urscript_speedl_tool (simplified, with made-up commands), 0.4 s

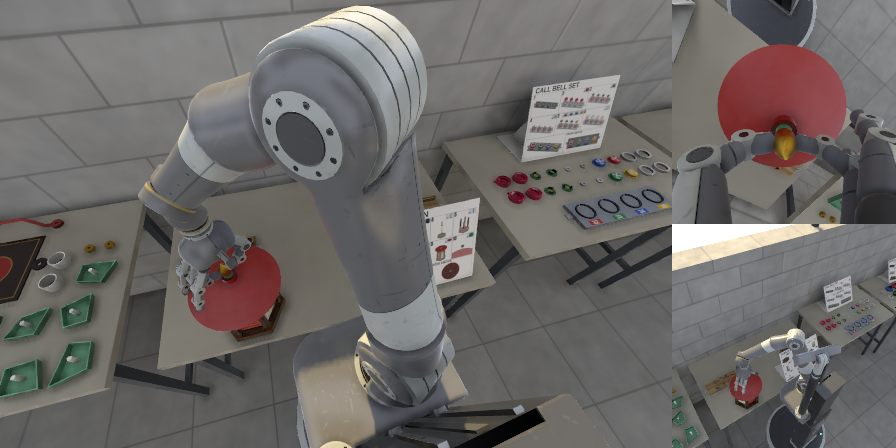R -278 631 307, 0 100 -4, -68 -3 -73, 20, tips 0 -22 156, 30 95 176, 0 21 159, -30 95 176. Base. Camera 1681, 0 81 58, 100 0 0

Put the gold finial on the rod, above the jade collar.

speedl(in_tool([0.002, 0.005, 0.001, -0.02, -0.11, 1.80]), a=5)
rq_move(247)
set_thumb([0.000, 0.000, 0.000])
set_index([0.000, 0.000, 0.000])
set_middle([0.000, 0.000, 0.000])
set_ring([0.000, 0.000, 0.000])
set_base([0.000, 0.000, 0.000])
